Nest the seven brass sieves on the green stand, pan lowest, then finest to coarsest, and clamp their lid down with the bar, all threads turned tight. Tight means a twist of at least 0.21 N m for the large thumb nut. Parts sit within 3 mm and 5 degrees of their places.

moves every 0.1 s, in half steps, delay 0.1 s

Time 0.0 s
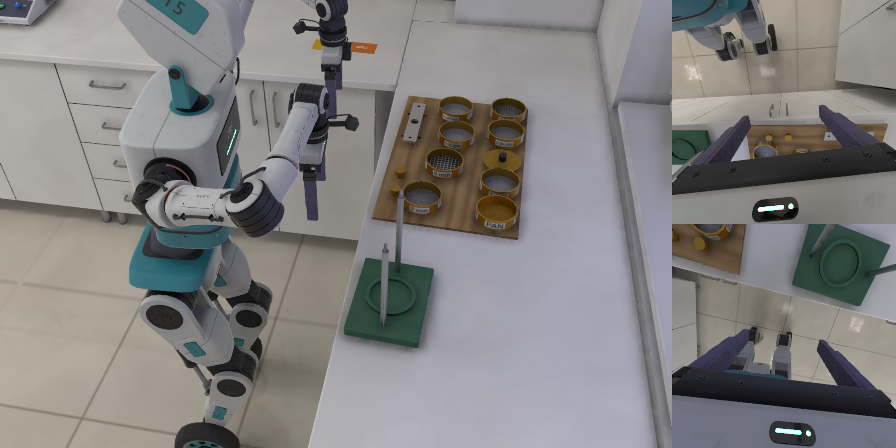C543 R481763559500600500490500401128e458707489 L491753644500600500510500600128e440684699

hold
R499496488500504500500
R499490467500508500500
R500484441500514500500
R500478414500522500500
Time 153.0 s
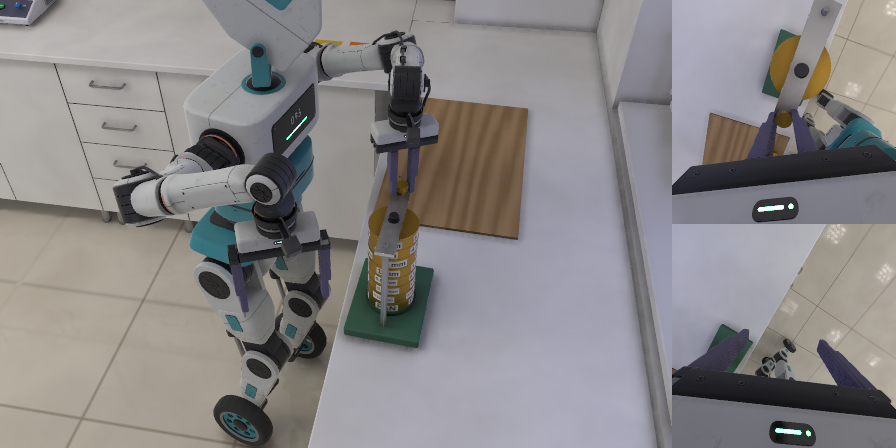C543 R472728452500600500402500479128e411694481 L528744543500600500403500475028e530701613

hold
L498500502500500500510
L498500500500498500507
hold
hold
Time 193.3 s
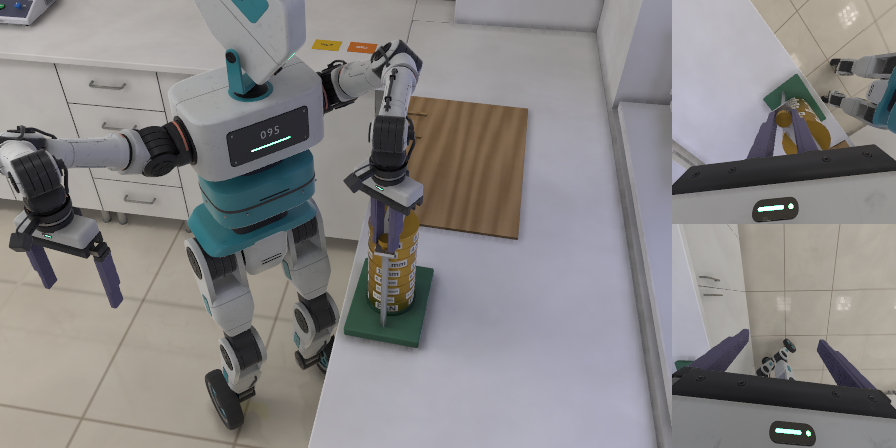C543 R383728457500600500406500534128e347694515 L518744502500600500451500587028e527687575

L498500501498616501500e512510500
L498500501498616501500
L499500503500616500500
L499500503500616500500e510510497
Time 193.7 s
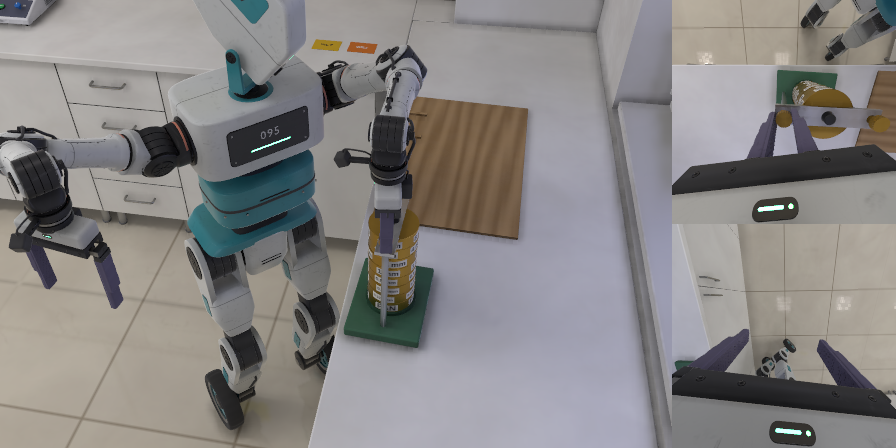C543 R383729457500600500406500534128e347694515 L518744501500600500526500597028e529691574

L499500503500616500500
L499500503500616500500e509510495
L499500503500616500500
L499500503500616500500e507510496
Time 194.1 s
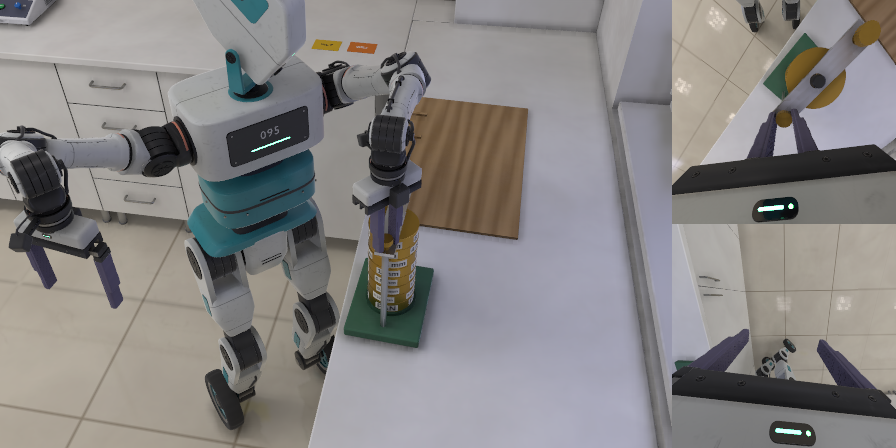C543 R383729457500600500406500534128e347694515 L518744501500600500591500541028e531693574

L499500503500616500500
L499500503500616500500e505510493
L499500503500616500500
L499500503500616500500e504508495
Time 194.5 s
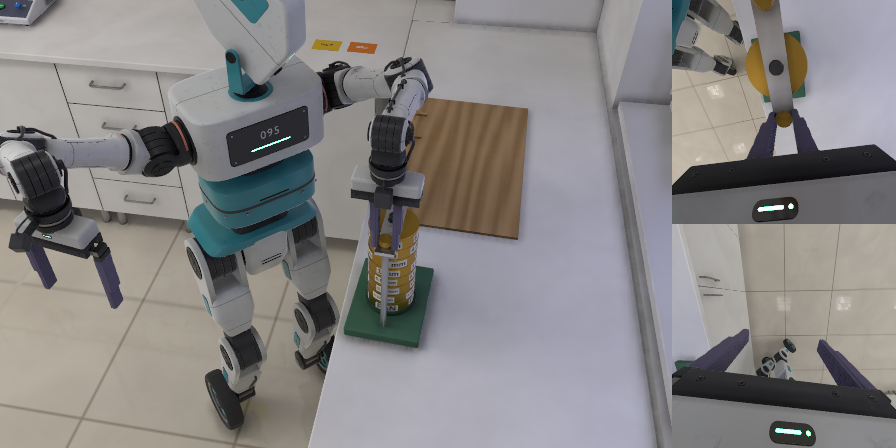C543 R383729457500600500406500534128e347694515 L518744501500600500589500454028e533696573

L501500502500616500500
L501500502500616500500e502508496
L501500502500616500500
L501500502500616500500
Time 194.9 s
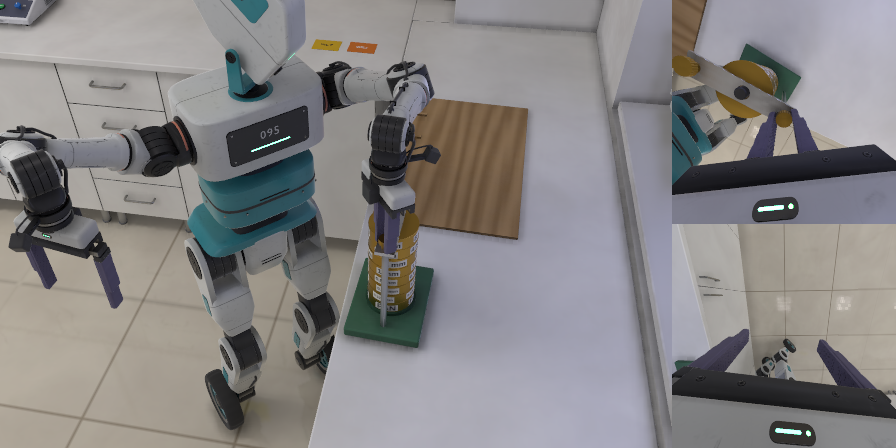C543 R382729457500600500406500534128e347694515 L518744501500600500520500402028e533698572

L501500502500616500500e503506498
L501500502500616500500
L501500502500616500500
L501500502500616500500e502506499
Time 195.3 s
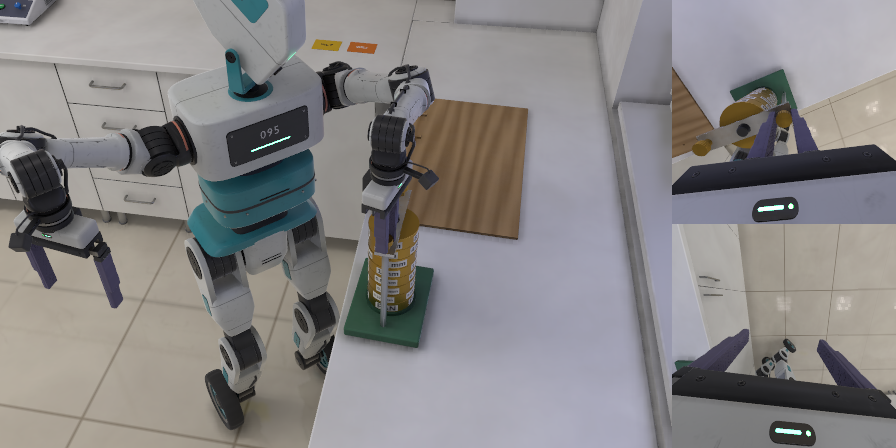C543 R383729457500600500406500534128e347694515 L518744502500600500436500423028e534700571

L500500500500616500500
L500500500500608500500
L500500500500568500500
hold
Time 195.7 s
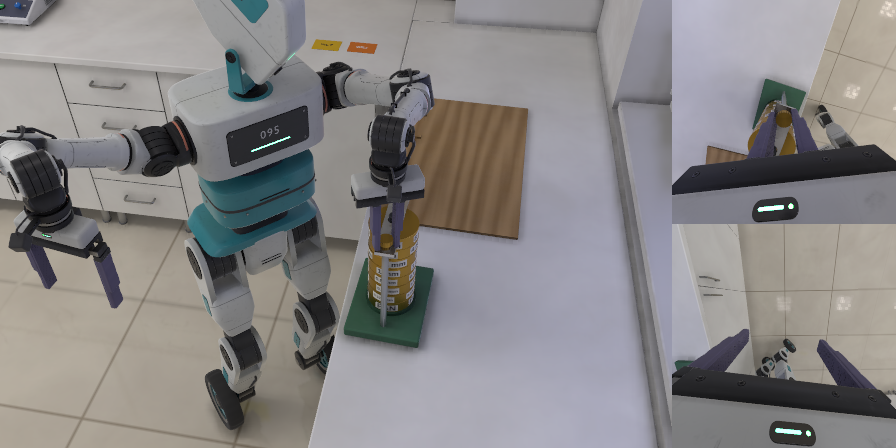C543 R383729457500600500406500534128e347694515 L518744502500600500400500496028e534701571

hold
hold
L500500500500500500510
L500500500500500500507
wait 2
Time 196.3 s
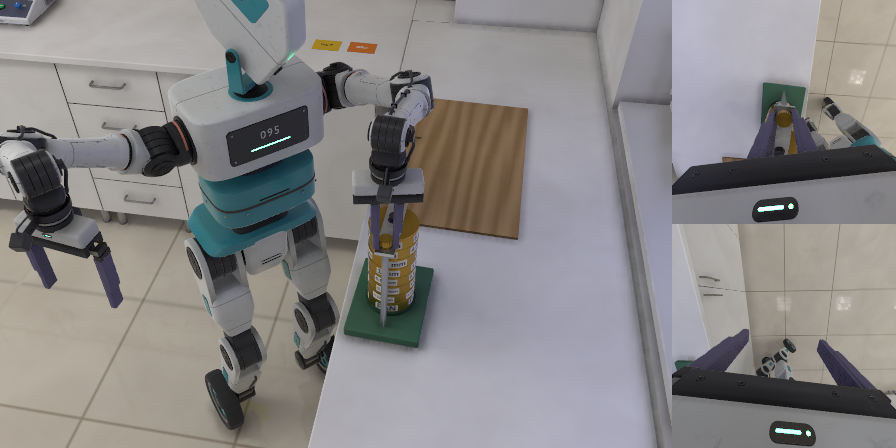C543 R383729457500600500406500534128e347694515 L518744502500600500400500498031e534701571

hold
hold
L500500500500474500500e500490507
L500500500500428500500
